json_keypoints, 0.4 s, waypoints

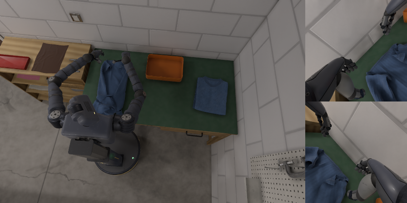R 736 -95 909, 14 3 -99, 96 26 14, 65, tips 15 7 124, 21 87 125, 4 87 125, -13 87 122, -28 89 109. L 734 131 909, 14 -4 -99, -96 26 -14, 65, tips 15 -6 124, 21 -87 125, 4 -87 125, -12 -87 121, -27 -89 109. Base. Camera -221 -410 2361, 36 2 -93, 7 -100 0
{"right": {"points": [719.4, -98.6, 1027.8, 695.0, -105.7, 903.0, 776.3, -83.6, 914.8], "thumb": [15.0, 6.7, 124.1], "index": [21.1, 86.8, 125.1], "middle": [4.3, 86.7, 125.4], "ring": [-12.6, 86.9, 121.8], "little": [-28.0, 89.4, 109.2]}, "left": {"points": [717.6, 135.3, 1027.4, 693.1, 142.0, 902.6, 774.8, 120.0, 914.6], "thumb": [15.2, -6.3, 124.2], "index": [20.9, -86.5, 125.4], "middle": [3.7, -86.9, 125.4], "ring": [-12.4, -87.2, 121.3], "little": [-27.3, -89.5, 109.1]}, "base": [0.0, 0.0, 0.000]}

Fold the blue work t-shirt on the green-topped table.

{"right": {"points": [722.5, -99.5, 1024.2, 702.2, -104.9, 900.2, 774.6, -85.6, 910.5], "thumb": [15.0, 11.1, 124.1], "index": [21.1, 83.4, 125.1], "middle": [3.8, 83.9, 125.4], "ring": [-12.6, 82.4, 121.8], "little": [-27.4, 85.0, 109.3]}, "left": {"points": [721.0, 133.4, 1023.9, 701.1, 138.7, 899.9, 772.7, 120.4, 910.1], "thumb": [15.2, -11.8, 124.2], "index": [20.9, -82.1, 125.4], "middle": [3.7, -82.4, 125.4], "ring": [-12.4, -82.2, 121.3], "little": [-27.3, -86.0, 109.1]}, "base": [-0.1, 0.0, 0.000]}
